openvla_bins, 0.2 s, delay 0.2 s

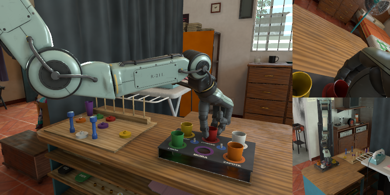R 221 112 684, 1 97 24, 82 -15 56, 32, tips 19 28 149, 32 79 151, 8 79 150, -14 50 70. Base. Camera 349, -1 -97 -23

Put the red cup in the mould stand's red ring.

128 126 128 128 128 128 75 128 126 128 128 130 128 128 130 128 128 128 128 128 128 128
